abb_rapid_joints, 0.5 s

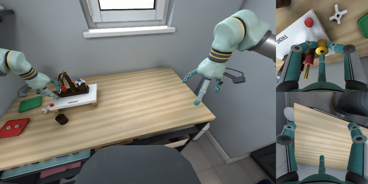R joints 105 54 -83 110 -123 133 100, 439 -281 202, 0 0 -100, 0 100 0, 142, tips 0 -82 147, 71 41 147, -71 41 147. L joints 100 66 -98 80 -114 95 90, 537 490 92, 18 -6 -98, -26 96 -11, 32, tips 0 24 146, 20 -12 146, -21 -12 146. Torso joints 310. Base. Camera 108 0 510, 72 -1 -69, -1 -100 0
T_ROB_R: MoveAbsJ [105.1,53.9,-82.7,109.7,-123.5,132.6,99.7], vmax, fine, tool0;
T_ROB_R: g_MoveTo 142.1;
T_ROB_R: Set_thumb [0.0,-81.8,146.7];
T_ROB_R: Set_index [70.7,40.8,146.7];
T_ROB_R: Set_middle [-70.7,40.8,146.7];
T_ROB_L: MoveAbsJ [99.6,66.4,-98.4,80.2,-114.2,95.4,90.4], vmax, fine, tool0;
T_ROB_L: g_MoveTo 31.6;
T_ROB_L: Set_thumb [0.0,23.8,145.8];
T_ROB_L: Set_index [20.1,-11.7,145.8];
T_ROB_L: Set_middle [-21.1,-12.1,146.0];
Set_torso [310.5];
Set_base [0.0,0.0,0.0];

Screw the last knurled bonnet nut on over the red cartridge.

T_ROB_R: MoveAbsJ [104.9,53.9,-82.7,109.7,-123.5,132.4,99.8], vmax, fine, tool0;
T_ROB_L: MoveAbsJ [112.7,56.8,-104.6,69.4,-114.9,112.5,76.4], vmax, fine, tool0;
T_ROB_L: g_MoveTo 15.8;
T_ROB_L: Set_thumb [0.0,14.7,142.2];
T_ROB_L: Set_index [8.6,-5.0,140.2];
T_ROB_L: Set_middle [-9.0,-5.5,140.5];
Set_torso [311.7];
